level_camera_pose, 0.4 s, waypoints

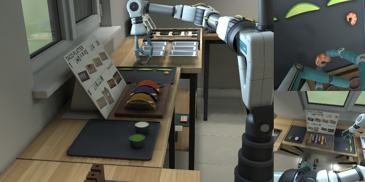R 10 525 1792, 10 99 -14, 57 -17 -81, 54, tips 0 53 154, 19 11 200, -22 12 201. Camera 614, -2 36 93, 100 4 0
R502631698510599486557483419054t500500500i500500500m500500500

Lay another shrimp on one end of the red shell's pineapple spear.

R498630659508598484546483413039i494499499m507499499
